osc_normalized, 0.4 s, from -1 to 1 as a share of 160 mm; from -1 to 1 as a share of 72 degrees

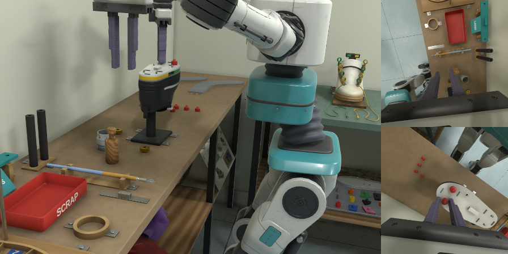R 455 -78 236, 0 -1 -100, -42 91 0, 29. L 396 363 296, 0 0 -100, 100 0 0, 30. Base. Camera -19 1282 485, 24 -91 -32, -96 -27 4

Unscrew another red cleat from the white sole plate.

[-0.001, -0.003, 0.001, -0.001, 0.000, -0.170, 0.46, 0.000, 0.000, 0.000, 0.000, 0.000, 0.000, 0.53, 0.000, 0.000, 0.000]
